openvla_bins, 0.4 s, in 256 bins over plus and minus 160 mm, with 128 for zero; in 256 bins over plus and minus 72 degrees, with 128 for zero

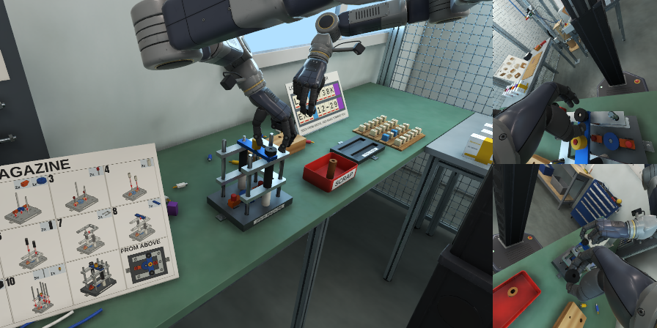R 185 -160 968, -5 86 51, -47 43 -77, 22, tips 15 29 124, 25 67 125, 5 64 125, -10 43 56, -22 42 50. L 63 -52 844, -5 85 52, -94 -21 27, 42, tips 16 -18 124, 23 -75 125, 6 -76 125, -10 -41 63, -22 -40 57. Base. Camera 608, 5 -85 -52

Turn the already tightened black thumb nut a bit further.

66 142 102 129 113 119 19 128 129 127 127 127 128 129 128 128 128 128 128 128 128 128 104 111 89 129 109 117 132 128 129 128 128 127 128 128 127 128 128 128 129 129 128 129 128 128 128
